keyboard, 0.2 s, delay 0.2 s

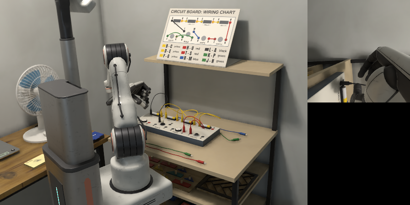R -60 674 1839, 71 70 6, 7 -15 99, 8, tips 24 46 154, 25 88 157, 9 61 104, -14 57 90, -31 57 81. Camera 1519, -2 34 94, 100 5 0

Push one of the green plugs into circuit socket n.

> a23 r25 s1 i3 e4 j4 x1 middle 0 0 1 ring 0 0 1 little 0 -1 1
